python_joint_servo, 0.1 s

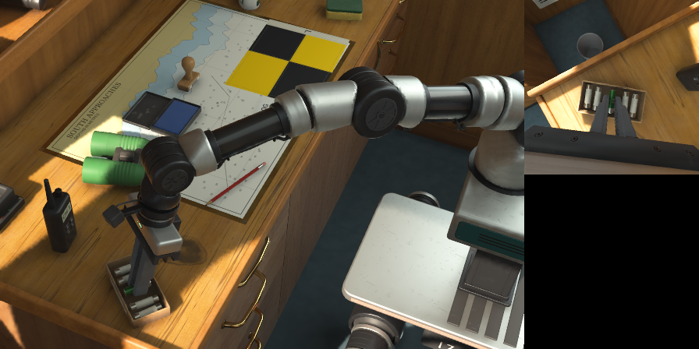R joints -41 69 13 32 -10 65 -6, 564 542 27, 15 20 -97, 80 -60 0, 13. Torso joints 195. Camera 84 1216 1131, 25 -66 -71, -92 -40 4
arm.servo_j([-0.709, 1.208, 0.219, 0.559, -0.179, 1.130, -0.108])
arm.gripper.move(0.013)
torso.move(0.195)

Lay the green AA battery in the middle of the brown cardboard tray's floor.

arm.servo_j([-0.709, 1.212, 0.218, 0.569, -0.179, 1.116, -0.107])
arm.gripper.move(0.000)
